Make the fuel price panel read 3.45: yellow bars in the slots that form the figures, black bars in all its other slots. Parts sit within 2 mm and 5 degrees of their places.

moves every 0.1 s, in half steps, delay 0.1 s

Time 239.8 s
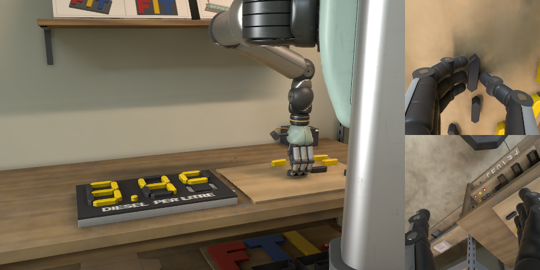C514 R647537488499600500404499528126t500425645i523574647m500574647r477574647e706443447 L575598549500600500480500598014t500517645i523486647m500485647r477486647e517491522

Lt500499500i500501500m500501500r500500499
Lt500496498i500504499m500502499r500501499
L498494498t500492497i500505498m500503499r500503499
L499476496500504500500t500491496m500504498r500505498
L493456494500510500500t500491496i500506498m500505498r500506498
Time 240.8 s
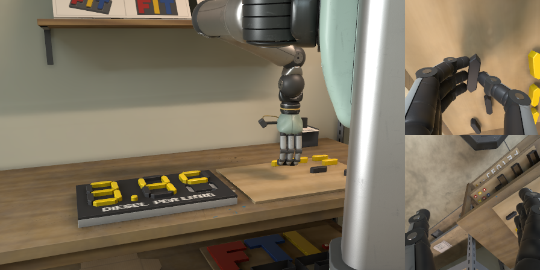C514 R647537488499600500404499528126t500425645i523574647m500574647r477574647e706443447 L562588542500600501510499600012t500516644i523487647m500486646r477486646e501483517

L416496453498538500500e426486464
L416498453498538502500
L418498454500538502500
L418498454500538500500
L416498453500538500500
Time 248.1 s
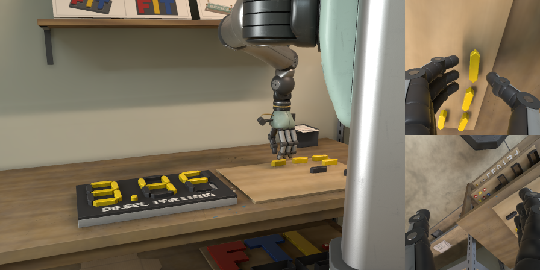C514 R647537488499600500404499528126t500425645i523574647m500574647r477574647e706443447 L566591575499600500458500591040t500530645i523472647m500472647r477472647e523492523

hold
hold
hold
hold
L498498498
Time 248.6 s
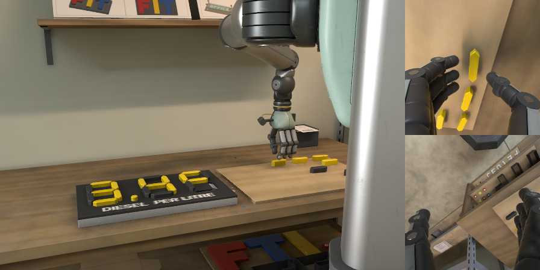C514 R647537488499600500404499528126t500425645i523574647m500574647r477574647e706443447 L566592575499600500458500591040t500530645i523472647m500472647r477472647e524492523

hold
hold
L498516498t500498500i500502500m500502500r500502500
L498532500500498498500t500495500i500506500m500505500r500506500
L498534498t500491500i500509500m500508500r500509500
L500522500t500489500i500511500m500511500r500511500
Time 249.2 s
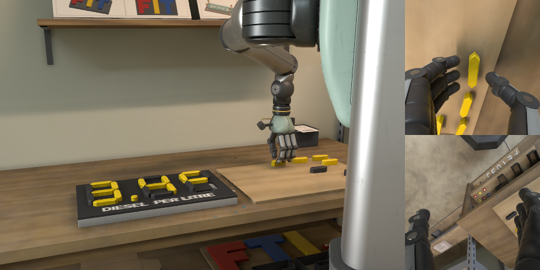C514 R647537488499600500404499528126t500425645i523574647m500574647r477574647e706443447 L566597576500600500457500590032t500526645i523476647m500476647r477477647e524495522

L498510498t500488500i500512500m500512500r500512500
L498500498t500489500i500506500m500510500r500506500
Lt500495500i500506500m500505500r500506500
Lt500499499i500502499m500501499r500501499
Lt500496498i500504499m500502499r500504499
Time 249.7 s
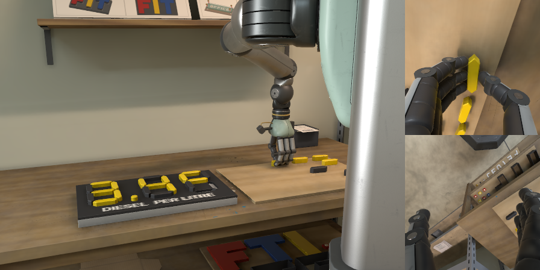C514 R647537488499600500404499528126t500425645i523574647m500574647r477574647e706443447 L566598576500600500457500591013t500517646i523486647m500486647r477486647e525496522

L501494496t500492496i500504498m500504498r500505498
L499476496500496500500t500490496i500505498m500505498
L493456492500490500500
L484450480500478500500r500505498
L470460467500466500500e450476493
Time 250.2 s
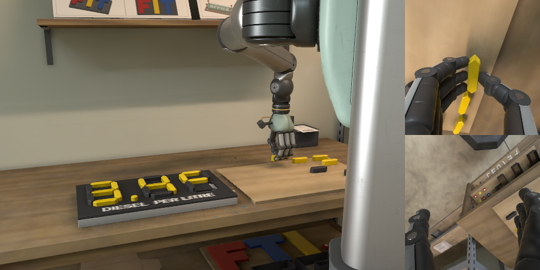C514 R647537488499600500404499528126t500425645i523574647m500574647r477574647e706443447 L564591574500600500450500587012t500516645i523487647m500487646r477487647e520493522

L457472454500462500500e435472490
Re499500504 L445482441500462500500e424480482
L442488436500460500500e423482477
L446496439500462500500e434486476
L444504437498462500500e433498471
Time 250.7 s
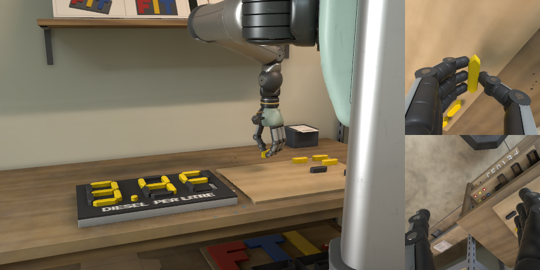C514 R647537487500600500404500528126t500425645i523574647m500574647r477574647e706443447 L549588558500600501420500560012t500516645i523487647m500487646r477487647e499487516

L447498442498462500500
L446496439500460500500
L446498439500462500500
L446498437500462500500
L446498437500462500500
